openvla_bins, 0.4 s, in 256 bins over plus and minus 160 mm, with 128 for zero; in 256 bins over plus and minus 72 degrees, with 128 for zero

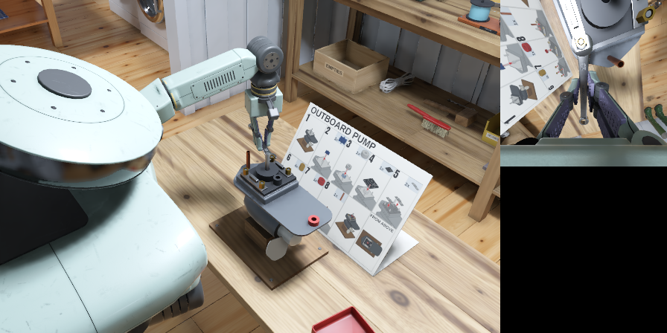R 33 -69 1279, 0 78 63, -95 19 -23, 13. Base. Camera 1008, 0 -78 -63

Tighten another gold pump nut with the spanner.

147 127 130 128 158 152 0 128 128 128
